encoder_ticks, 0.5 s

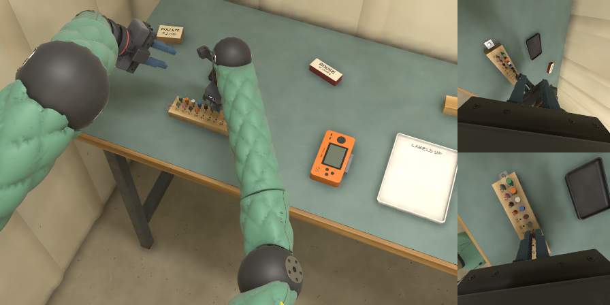R joints 62 1 -48 49 -130 89 -45, 1014 70 65, 4 20 -98, 98 -20 0, 9. L joints 114 -20 145 84 -70 -60 163, 1004 200 199, 50 -51 -70, 61 -37 70, 30. Torso joints 736. Camera 231 -315 1206, 49 23 -84, 39 -92 -3
2758,2060,1507,2604,566,3062,1541,9,3348,1817,3701,3000,1248,1360,3902,30,736

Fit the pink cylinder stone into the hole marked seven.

2756,2060,1505,2603,566,3057,1540,6,3348,1817,3701,3000,1248,1360,3902,30,736
